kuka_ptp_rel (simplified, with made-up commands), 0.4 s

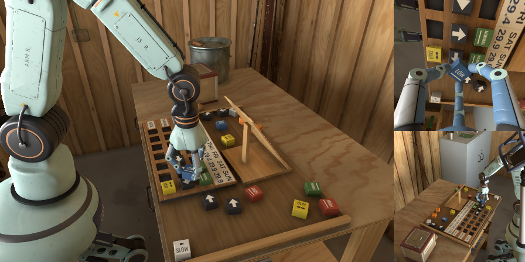R joints 14 4 129 4 37 5, 319 -84 102, 0 0 -100, 93 -38 0, 40, tips 0 -28 146, 24 14 146, -24 13 147. Torso joints 211. Base. Camera 200 -645 586, 21 82 -53, 96 -27 -4

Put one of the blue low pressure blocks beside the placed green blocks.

PTP_REL {A1 -11.68, A2 1.57, A3 -2.60, A4 -3.55, A5 0.59, A6 47.68}
GRIP(24.5)
